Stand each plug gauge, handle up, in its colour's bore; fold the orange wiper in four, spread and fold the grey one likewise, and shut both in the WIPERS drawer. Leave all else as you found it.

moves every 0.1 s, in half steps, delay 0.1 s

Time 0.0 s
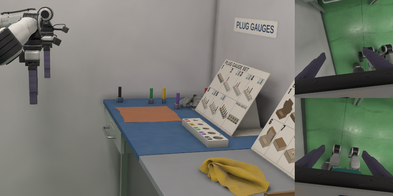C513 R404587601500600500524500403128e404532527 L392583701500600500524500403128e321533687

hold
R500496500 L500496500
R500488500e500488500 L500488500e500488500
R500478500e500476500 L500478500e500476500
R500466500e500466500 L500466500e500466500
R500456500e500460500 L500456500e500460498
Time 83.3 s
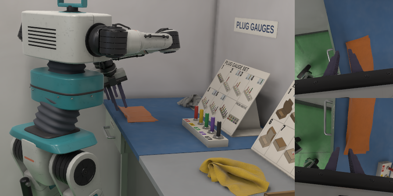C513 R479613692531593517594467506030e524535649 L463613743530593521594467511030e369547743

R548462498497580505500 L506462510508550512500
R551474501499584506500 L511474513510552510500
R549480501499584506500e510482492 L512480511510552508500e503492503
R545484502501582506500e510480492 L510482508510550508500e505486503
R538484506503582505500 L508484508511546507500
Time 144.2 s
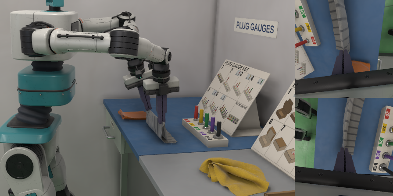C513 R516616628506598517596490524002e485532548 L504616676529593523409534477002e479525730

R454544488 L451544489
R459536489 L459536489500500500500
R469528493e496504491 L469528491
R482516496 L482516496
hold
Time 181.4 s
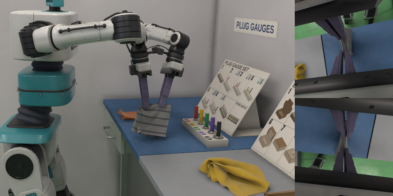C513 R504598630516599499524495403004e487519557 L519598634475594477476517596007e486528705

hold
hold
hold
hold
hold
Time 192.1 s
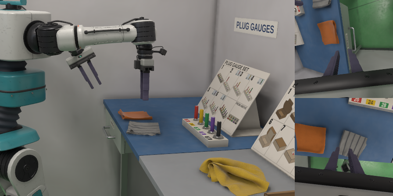C513 R502602675502600492524492403030e499525606 L446598719547588512415548478030e347521740

R500500500500500500516 L500522500500500500503
L500550500
L500582498
R500500498 L500600498
L498608498
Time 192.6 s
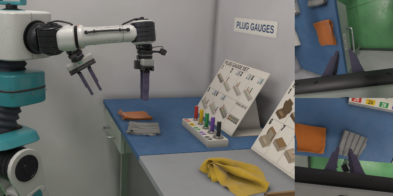C513 R502602675502600492524492403042e499525606 L446611718546588511415548478033e350530740

L498602498e516558493
L500580498e514542493
L500552500
L498526500
hold
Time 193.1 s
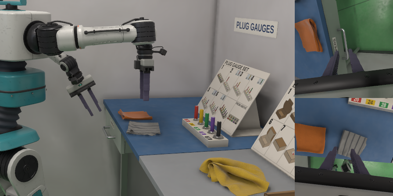C513 R502602675502600492524492403046e499525606 L446632718546588511415548478033e352541738

L500500500
hold
R500504500 L502502500
R500520500500504500500 L510514502
R502542502500510500500 L518528504
R503566503500516500500 L527546506
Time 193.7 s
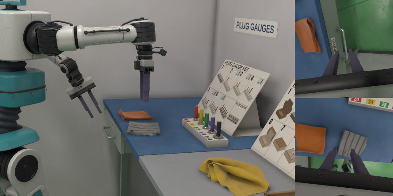C513 R502605675502600492522492403046e499527607 L447635718547588512415548478033e354543737

R505582505500518500500 L535558510
R503582505500516500500 L537562510
R502572502500512500500 L535560510
R500556500 L531554507
R500542500 L525548506
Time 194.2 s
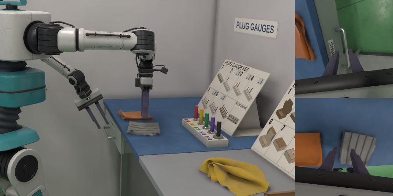C513 R503625676500600491509491401046e498536611 L456650721546588511415548478033e363554730

R502532500 L520538504
R500526502 L516528503
R500516500 L509514504
L509514504
R502506500500500500500
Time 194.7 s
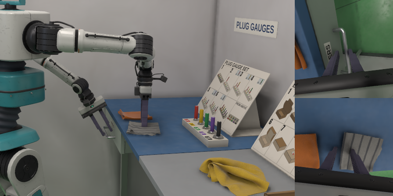C513 R503631676501600492509492401046e498538612 L459656721547587512415549478032e365558727

hold
hold
R502506500500500500460 L509514504500500502468
R502506500500500500460
R504506501498500502460
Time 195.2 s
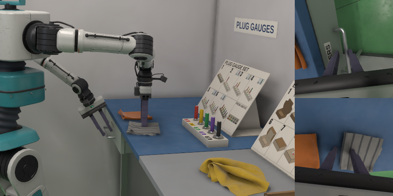C513 R503631676501600493509493401046e498538611 L459656721548587512416549479032e365558727

hold
R502504498498500500473
R500506500 L520494504
hold
hold
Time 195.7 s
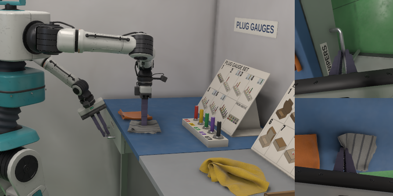C513 R503631676501600492509492401003e498538611 L458659721545588512414547478012e366559727

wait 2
R502504500 L516494503
R502490500 L496494499
R500470498e502478492 L473494492e475490519
R499444494 L440494485
R499422487 L419494478500502500500
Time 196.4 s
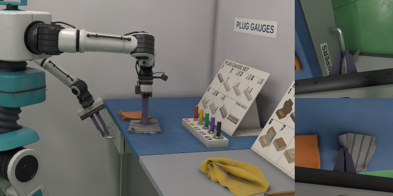C513 R503627676501600492509492401003e499534610 L455659720547588512415548478012e361558730

R500410480 L415494477
R501402476 L416494479
R501408476500500502500 L416494479
R500420480 L416494479
R500442484 L416494479
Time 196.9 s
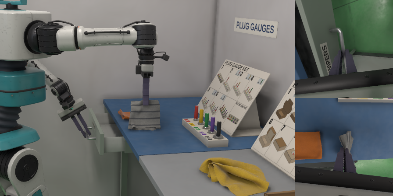C513 R504603671501600493509493401003e500526600 L432659715547587512415548478012e342560737

R499462487 L416494479
R499482494 L416494479
L420494480
L434494483e450492505
R498500500 L451494489
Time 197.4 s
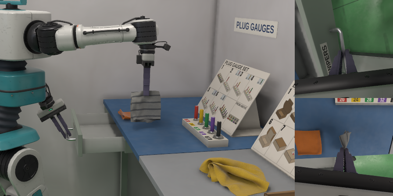C513 R504596669500600492509492401003e500524599 L410659709547587512415548478012e324561738

L473494494
hold
hold
hold
hold
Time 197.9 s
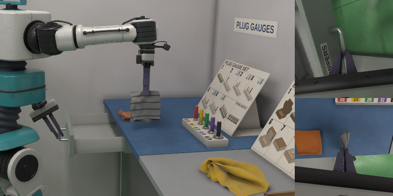C513 R504596669500600492509492401003e500524599 L405659708547588512415548478012e322561738

hold
hold
hold
hold
hold
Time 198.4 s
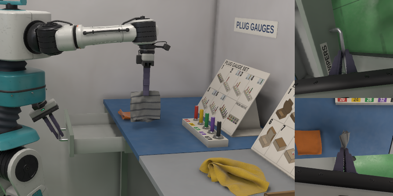C513 R504596669500600492509492401003e500524599 L405659708547588512415548478012e322561738

hold
hold
hold
hold
hold
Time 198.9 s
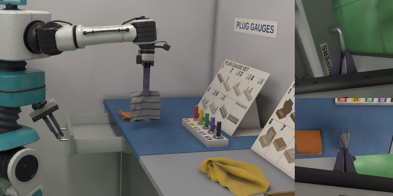C513 R504596669500600492509492401003e500524599 L405659708547588512415548478012e322561738

hold
hold
hold
hold
hold
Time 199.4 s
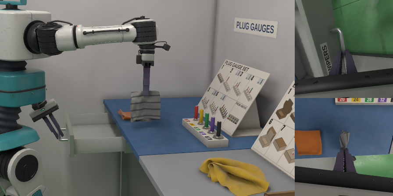C513 R504596669500600492509492401003e500524599 L405659708547588512415548478012e322561738

hold
hold
hold
hold
hold
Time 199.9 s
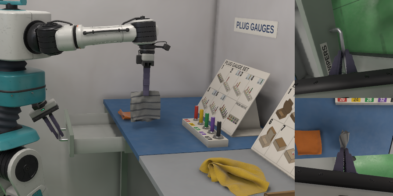C513 R504596669500600492509492401003e500524599 L405659708547588512415548478012e322561738

hold
hold
hold
hold
hold
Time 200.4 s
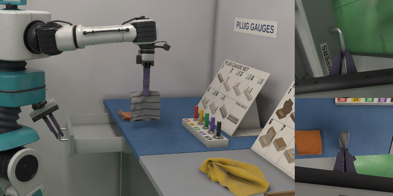C513 R504596669500600492509492401003e500524599 L405659708547588512415548478012e322561738

hold
hold
hold
hold
hold
R478498505502500500500e499494504
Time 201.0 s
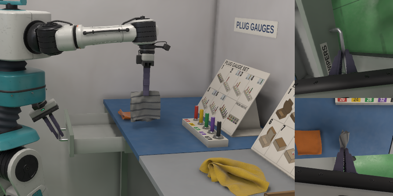C513 R504596669500600492509492401003e500524599 L405659708547588512415548478012e322561738

R452498512504498501500e499492504
R424496520508494500500e499492506
R404496528510492502500
R390496535512492503500
R386500544512492503500
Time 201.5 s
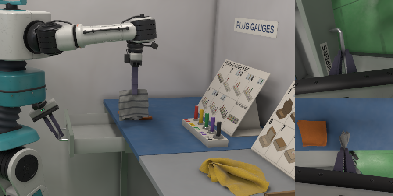C513 R486595674501600498513498401003e499522603 L405659708546588512415548478012e322561738

R389504555512492503500
R397508569511494505500e483494578
R408512582509494504500
R418516592510494502500
R427522598508496502500
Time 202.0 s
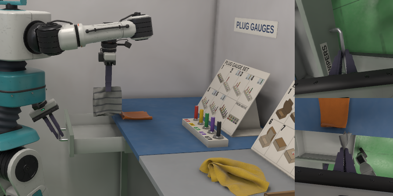C513 R458597692499600507520507402003e493522625 L405659708546588512415548478012e322561738

R434522602508496502500
R437528601510496502500
R442536596510496502500
R454554580
R469570559506498499500
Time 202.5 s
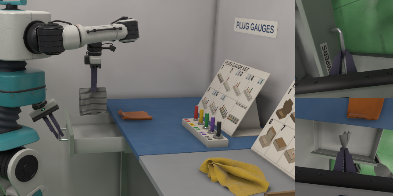C513 R440606719496599512523513403003e479530648 L405659708546588512415548478012e322561738

R484582533
R495582515e485538513
R501568504
R503548503
R504524501
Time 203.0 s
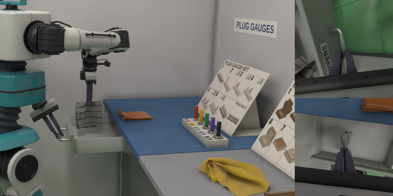C513 R436625725496599514523515404003e474539653 L405659708546588512415548478012e322561738

hold
R500500500
hold
R500500500500498500500
hold
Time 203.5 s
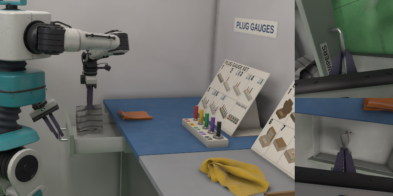C513 R437628725496599514524515404003e474540653 L405659708546588512415548478012e322561738

hold
hold
hold
hold
hold
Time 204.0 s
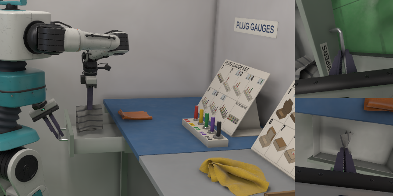C513 R437628725496599514524515404003e474540653 L405659708546588512415548478012e322561738

hold
hold
hold
hold
hold
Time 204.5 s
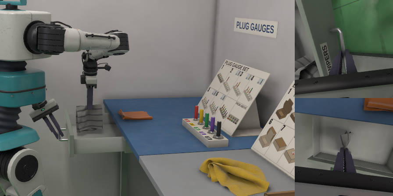C513 R437628725496599514524515404003e474540653 L405659708546588512415548478012e322561738

hold
hold
hold
R503514486
R507530471
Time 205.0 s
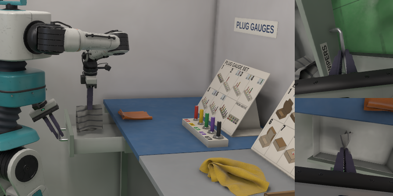C513 R437628725496599514524515404003e475540652 L405659708546588512415548478012e322561738

R510538455
R513536443
R515534440
R515534440
R513536443
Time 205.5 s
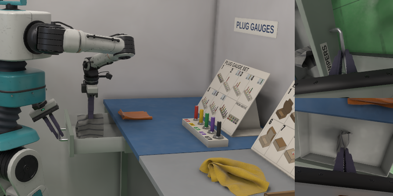C513 R440638712496599515524515404003e483544643 L405659708546588512415548478012e322561738

R512538447
R511540449
R511542449
R513542452
R512540454
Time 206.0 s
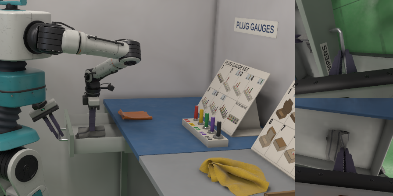C513 R444649697496599515524515404003e488548634 L405659708546588512415548478012e322561738

R510534457
R507526467
R504514480
R501504494
hold
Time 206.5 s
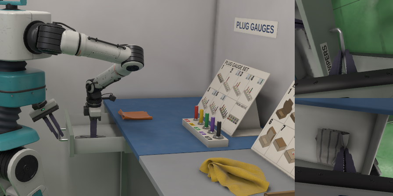C513 R446656689496599515524515404003e490551629 L405659708546588512415548478012e322561738

hold
hold
R500500500500500500533
hold
hold
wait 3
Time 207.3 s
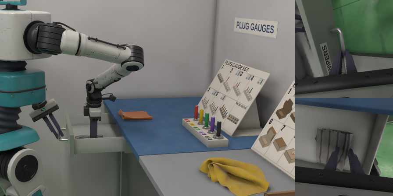C513 R446656689496599514524515404036e490551629 L405659708546588512415548478012e322561738

R500498498
R504494482
R507482469
R507452477
R502420492e515450487
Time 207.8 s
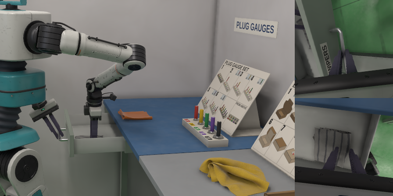C513 R447651684496599515524515404036e493548625 L405659708546588512415548478012e322561738

R500398502e515436489
R501388504e511438488
R509386506e512436482
R523392509498500500500
R553412518496500499500
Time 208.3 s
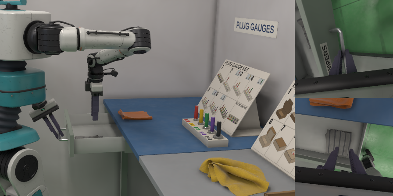C513 R449621686497599515524515404036e496531620 L405659708546588512415548478012e322561738

R582434526
R598454528496500499500
R604464529494500499500
R606468530494500499500
R606468530496500499500
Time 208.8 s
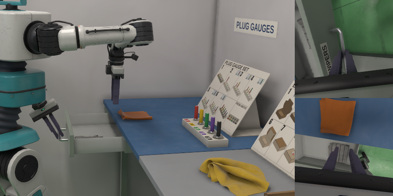C513 R475608694497599510524511404036e497526616 L405659708546588512415548478012e322561738

R599472526497500497500
R585474523497500497500
R562480518
R543488512
R521494507
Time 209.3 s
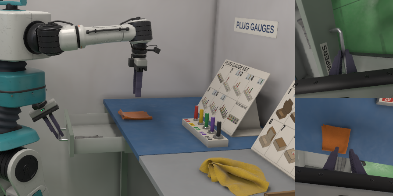C513 R496602699497600508524508403036e496526619 L405659708546588512415548478012e322561738

hold
hold
hold
R500520500500500500510e499500506
R500544500
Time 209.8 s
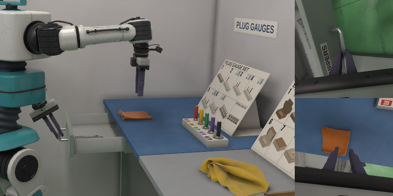C513 R496603700498600508524508403036e496525620 L405659708546588512415548478012e322561738

R498568500500498500500
R498584500500496498500
R498582500500496498500
R498570500
R500552500
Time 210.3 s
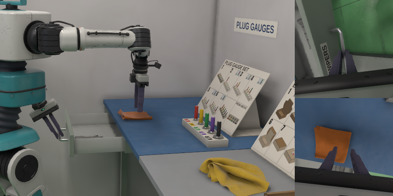C513 R496623700498600507527508404046e495534623 L405659708546588512415548478012e322561738

R500540500
R500532500
R500528500
R500516500
hold
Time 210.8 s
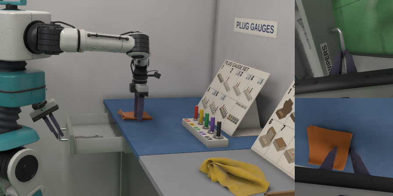C513 R496631700498600508527508404046e494538624 L405659708546588512415548478012e322561738

hold
hold
R500506500500500500460
R500506500500500500460
R500506500502500500460
R500504502504500501460
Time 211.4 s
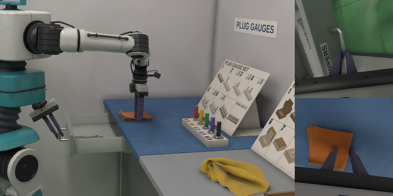C513 R496631700498600508527508404019e494539624 L405659708546588512415548478012e322561738

R499504496500500500490
R498506498500500500495
hold
hold
R500506498498500502500
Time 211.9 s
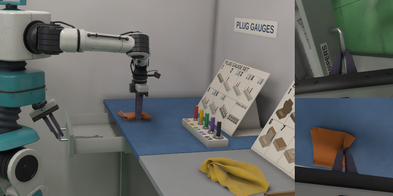C513 R496631700498600509527509404004e494539624 L405659708546588512415548478012e322561738

hold
hold
hold
R499496496
R499480496
R500456502
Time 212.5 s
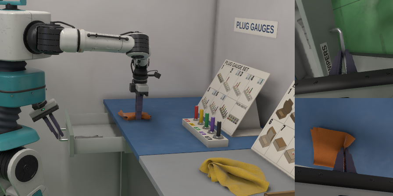C513 R496630700498600507527508404004e494538624 L405659708546588512415548478012e322561738

R498432508
R495416515
R493404521e495454513
R492404525e491450514
R493414521
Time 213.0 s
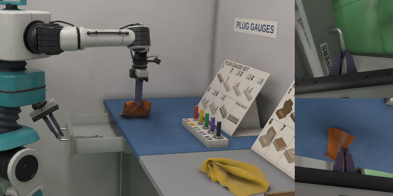C513 R495609704498600508527508404004e494527625 L405659708546588511415548478012e322560738

R495432515
R495450513
R496472507
hold
R502496500
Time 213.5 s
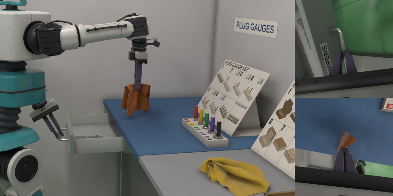C513 R494596707498600507527508404004e492522627 L405659708546588511415548478012e322561739

hold
hold
R498500500
hold
hold
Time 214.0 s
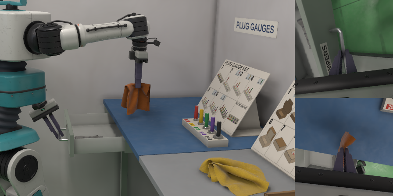C513 R494595707498600507527508404004e492522627 L405659708546588511415548478012e322561738

hold
hold
hold
hold
hold
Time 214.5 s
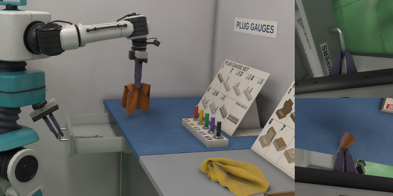C513 R494596707498600507527508404004e492522627 L405659708546588511415548478012e322561738

hold
hold
hold
hold
hold
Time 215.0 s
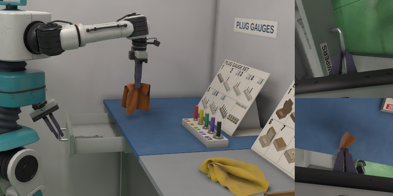C513 R494596707498600507527508404004e492522627 L405659708546588511415548478012e322561738

R481500512502500500500
R459500528504500501500
R433500544506500501500
R414498557510502502500
R400500564510502502500
